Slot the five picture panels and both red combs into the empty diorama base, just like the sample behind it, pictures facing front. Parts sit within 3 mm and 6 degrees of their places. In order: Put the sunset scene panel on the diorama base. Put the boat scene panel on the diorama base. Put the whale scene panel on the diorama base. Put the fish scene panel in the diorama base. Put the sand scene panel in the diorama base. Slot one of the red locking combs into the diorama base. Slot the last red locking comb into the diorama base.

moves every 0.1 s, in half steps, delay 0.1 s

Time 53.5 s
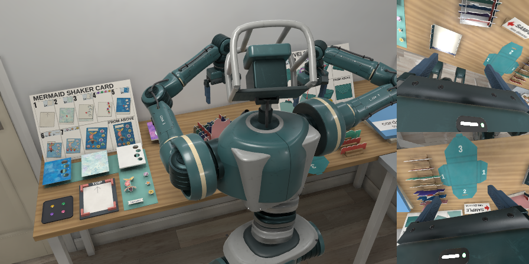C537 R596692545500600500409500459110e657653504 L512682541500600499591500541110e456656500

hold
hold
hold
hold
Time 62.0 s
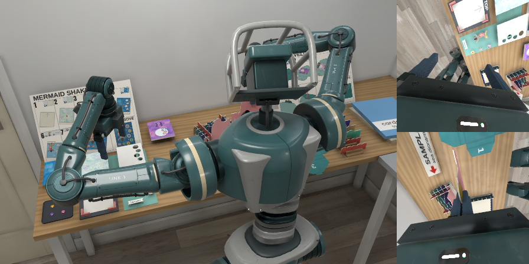C537 R538698555500600500529500404002e607625535 L421682472500600500529500596110e408660406

R419500464e443526533
R435500468e460566547
R452500477e471598554
R472502488e484576537
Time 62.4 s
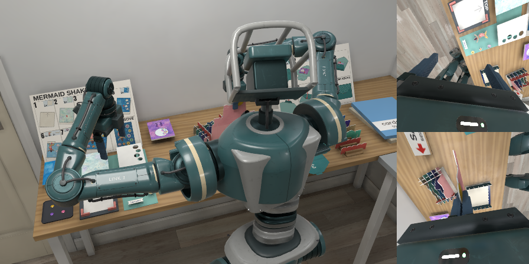C537 R523698548500600500530500405002e597638545 L421682472500600500529500596110e408660406

Re494532513
R497498499
hold
hold
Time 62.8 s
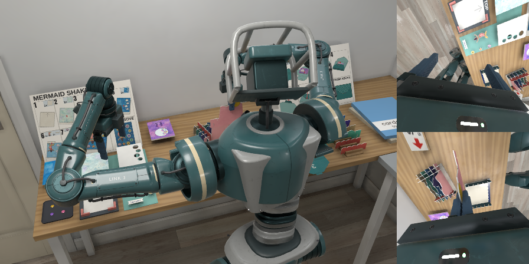C537 R521698547500600500530500404002e596642546 L421682472500600500529500596110e408660406

hold
R502500499
R504500502 B499501501
R507500505500502500500 B498501503
R510500506 B498502506
R516500507500504500500 B498503508
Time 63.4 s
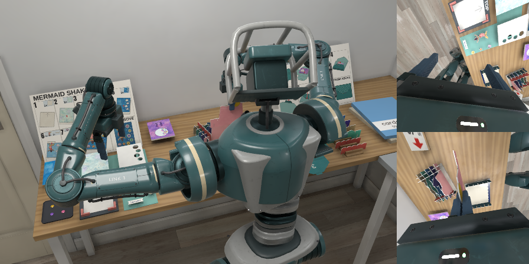C537 R522698547500600500529500404002e597642546 L421682471500600500529500596110e408660404

R520500511 B498504510
R523500512500504500500 B497504512
R526500513500506500500 B496504514
R527500514500506500500 B495505515
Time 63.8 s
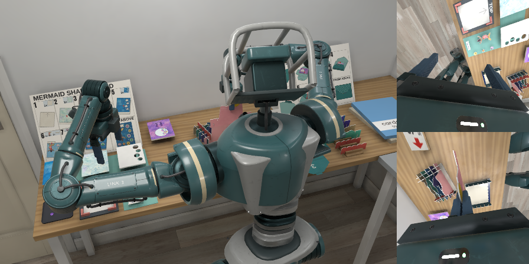C537 R521698547499600500530500404002e597642546 L419682465500600500525500597110e408660398

R531500517500506500500 B495506517
R534500519500508500500 B495506518
R537498520500508500500e535510496 B494506519
R541500522500508500500e536512495 B494507520
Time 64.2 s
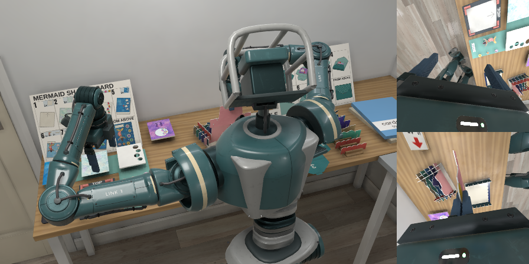C537 R521698547499600500529500404002e597643545 L416682455500600500520500598110e409660387

R543500521501508497500e538510494 B494507522
R541500522501508497500 B493508523
R541500522500510500500 B493508523
R546500524500510500500 B493508523
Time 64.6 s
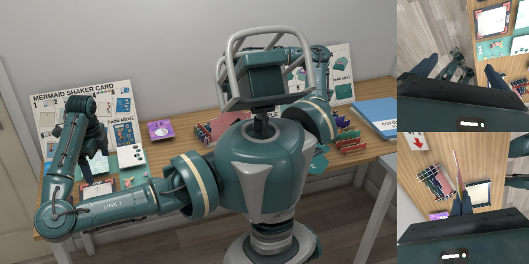C537 R521698547500600500530500405002e596645543 L414682443500600500514500599110e411660374

R546500524500508500500 B493508524
R545500525500508500500 B493508524
R543498521500510500500 B493507523
R544500523500510500500 B493507523
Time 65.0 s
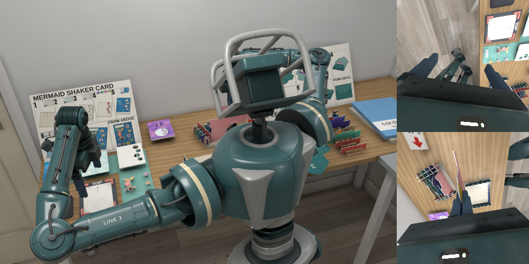C537 R521698547499600500530500405002e596647541 L412682430500600500506500600110e414660361

R544502523500508500500e534518491 B493508523
R541500522502508499500 B494508522
R537500520502508499500 B494507520
R535500521499508498500 B494506519
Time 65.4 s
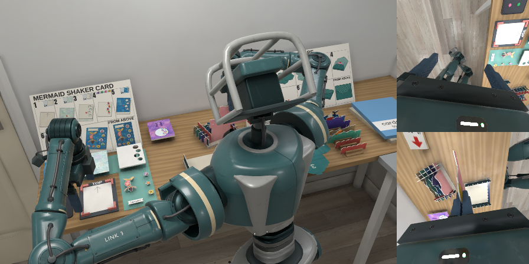C537 R520698547499600500530501405002e595650539 L411682417500600500499500600110e418660349

R534500519499508498500 B495506518
R531500517500506500500 B495506517
R528500516500506500500 B496505515
R527500514500506500500 B496504514
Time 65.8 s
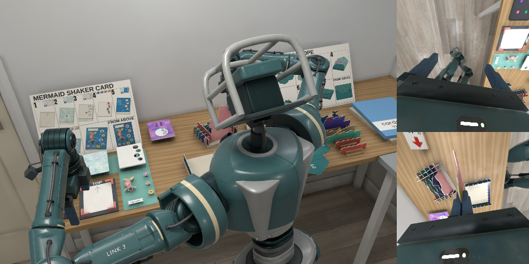C537 R520698547500600500531500405002e594652537 L411682407500600500494500600110e422660340

R523500512500504500500 B497504512
R518500511500504500500 B497503510
R511500507 B498503508
R510500506500502500500 B498502505
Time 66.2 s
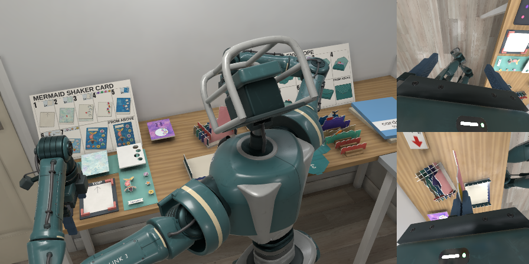C537 R520698547500600500530500405002e593653536 L411682401500600500491500600110e424660334

R506500503 B499501503
hold
hold
hold
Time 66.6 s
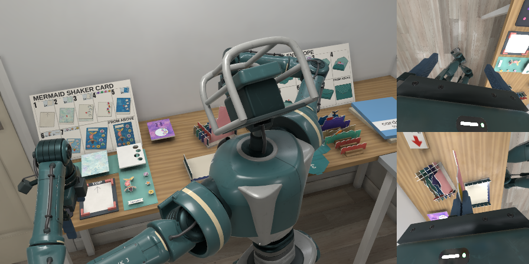C537 R520698547500600500531500405002e593653535 L412682399500600500490500599110e424660333

R500500500
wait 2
R490500494
R475500489
R453500479e460466507
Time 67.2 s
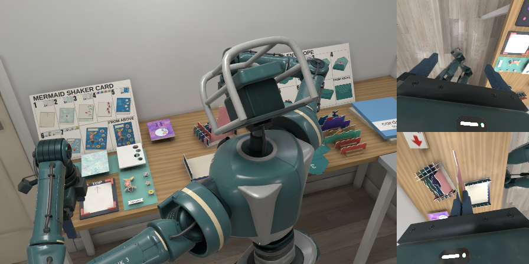C537 R518698546500600500531500405002e591652536 L412682399500600500490500599110e424660333

R433500469e443446506
R418504462e425436502
R411514459e413436498
R419538464e415448494
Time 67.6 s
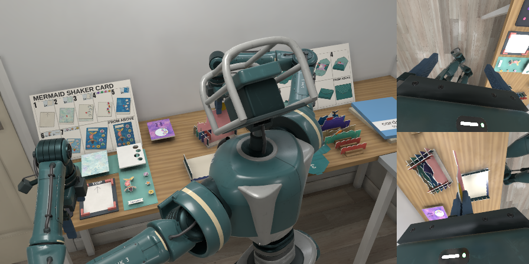C537 R503699539500600500531500405002e576639536 L412682399500600500490500599110e424660333

R432562470501502502500e422474497
R457574481
R481576491
R495558496
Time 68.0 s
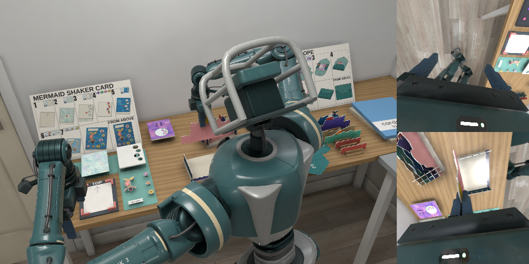C537 R491712534500600500530500405002e563638537 L411682399500600500490500599110e424660333

R500536500
R500516500
hold
hold
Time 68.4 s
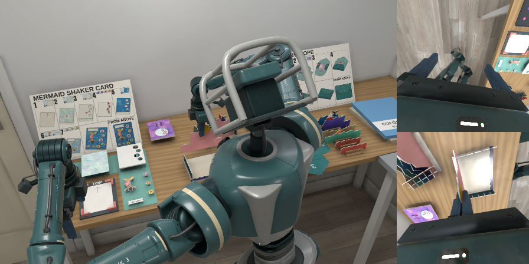C537 R491719533500600500530500405002e562640538 L412682399500600500490500599110e424660333

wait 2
R500502500
R500506500
R500508500
R500510500
R500510500
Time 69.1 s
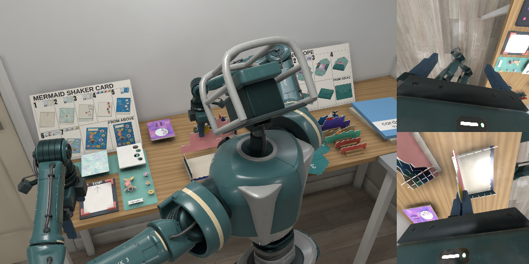C537 R491720533500600500530500405002e561640538 L412682399500600500490500599110e424660333

R500510500
R500510500
R500510500
R500510500
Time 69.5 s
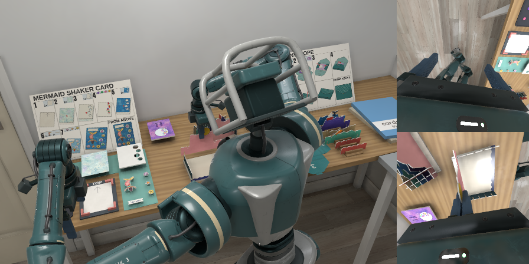C537 R491722533500600500530500405002e561641538 L412682399500600500490500599110e424660333

R500510500
R500510500
R500510500
R500510500
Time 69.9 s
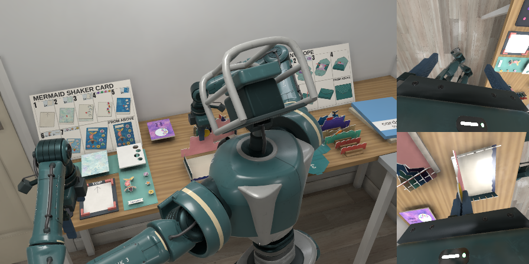C537 R491725533500600500530500405002e560642538 L412682399500600500490500599110e424660333

R500510500
R500510500
R500510500
R500510500
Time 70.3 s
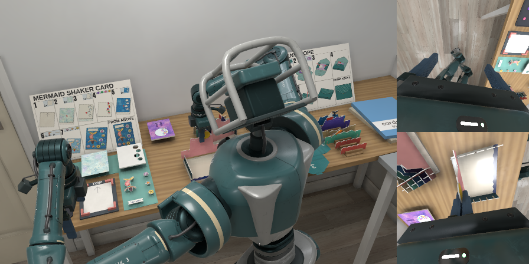C537 R491727533500600500530500405002e560642539 L412682399500600500490500599110e424660333

R500510500
R500508500
R500508500
R500510500
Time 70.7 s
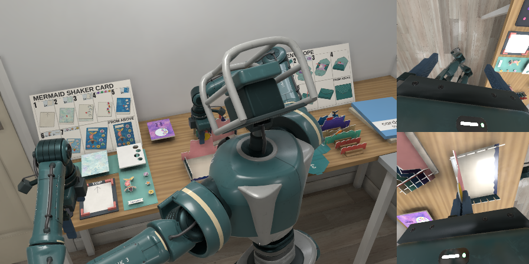C537 R491729533500600500530500405002e559643539 L412682399500600500490500599110e424660333

R500512500
R500510500
R500510500
R500510500
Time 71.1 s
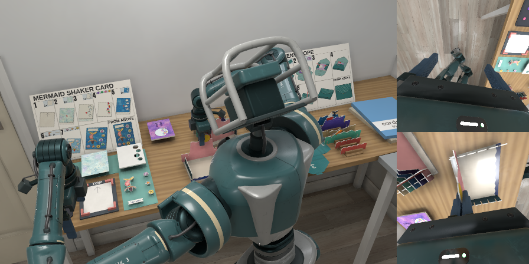C537 R491731533500600500530500405002e558644539 L412682399500600500490500599110e424660333

R500510500
R500508500
hold
hold
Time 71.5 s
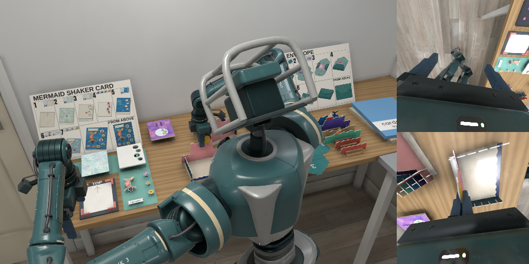C537 R491732533500600500530500405002e558644539 L412682399500600500490500599110e424660333

R500504500498498501510
R500504500500498500507
R500500500501500502500
hold
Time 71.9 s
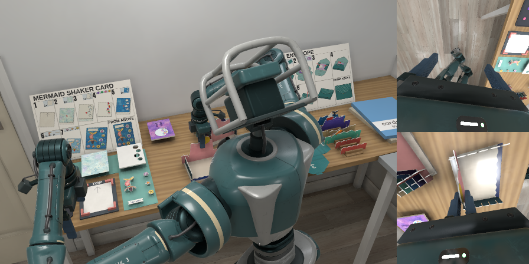C537 R491733533500600500530500405007e558645539 L412682399500600500490500599110e424660333

hold
R500490500
R500474500
R500448500
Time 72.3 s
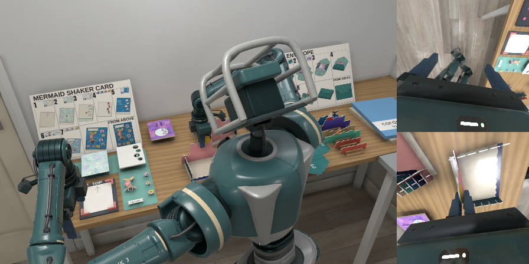C537 R491731533500600500530500405007e559643539 L412682399500600500490500599110e424660333

R505430501500500500513
R528426509e550482494
R554434517e572488493
R580460525e585488487
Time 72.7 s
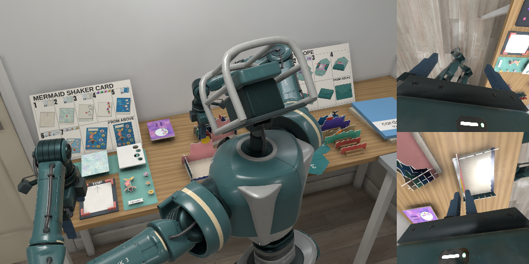C537 R495717535499600500530501405020e569639537 L411682399500600500490500599110e424660333

R596488530e596506486
R603500533499502498500
R604504532
R604502532
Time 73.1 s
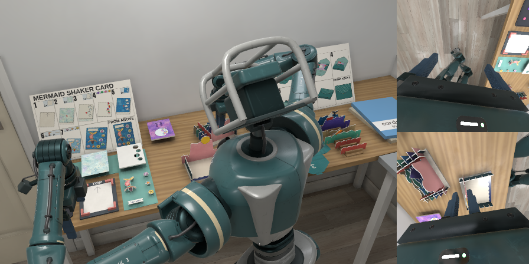C537 R515713541499600500530500404020e592644534 L412682399500600500490500599110e424660333

R604502532
R604504532
R603506530
R603504530498500497500e561610457
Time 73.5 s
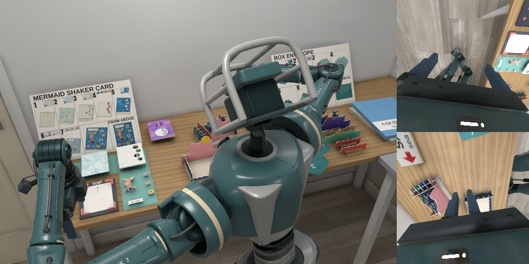C537 R537714548498600500530501405020e612665526 L412682399500600500490500599110e424660333

R606504531
R606504531
R604504532e532560451
R604504532e533528453
